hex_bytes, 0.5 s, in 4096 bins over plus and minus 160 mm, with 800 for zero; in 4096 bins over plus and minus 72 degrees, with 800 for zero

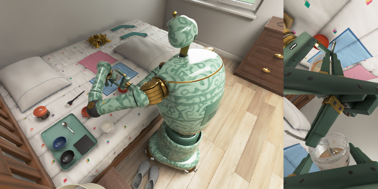R -196 761 835, -80 -21 56, 39 -89 22, 92. L -214 767 780, 7 93 35, -98 0 19, 7. Base. Camera 923, 2 76 65, 100 -2 0

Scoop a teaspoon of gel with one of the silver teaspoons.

8008008008008008005E67E78518687FD9867FEFFC800800800
